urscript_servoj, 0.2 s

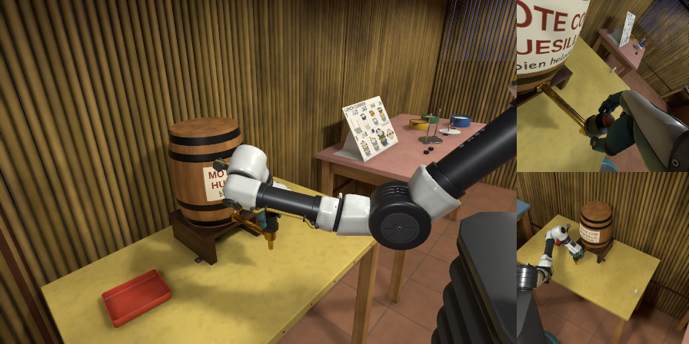R joints 33 -1 65 -38 -106 98, 504 -326 183, 0 0 -100, -27 -96 0, 48, tips 15 15 125, 24 78 125, 6 79 126, -10 40 66, -22 39 60. Torso joints 456. Base. Camera 288 333 621, 32 -86 -40, -94 -33 -5
servoj([0.5800, -0.0217, 1.1372, -0.6632, -1.8530, 1.7066])
rq_move(127)
set_thumb([0.015, 0.015, 0.125])
set_index([0.024, 0.078, 0.125])
set_middle([0.006, 0.079, 0.126])
set_ring([-0.010, 0.040, 0.066])
set_little([-0.022, 0.039, 0.060])
set_torso([0.456])
set_base([0.000, 0.000, 0.0000])

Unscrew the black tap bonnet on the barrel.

servoj([0.5816, -0.0218, 1.1320, -0.6631, -1.8488, 1.7096])
rq_move(126)
set_thumb([0.015, 0.015, 0.124])
set_index([0.024, 0.079, 0.125])
set_middle([0.006, 0.079, 0.125])
set_ring([-0.010, 0.040, 0.065])
set_little([-0.021, 0.039, 0.059])
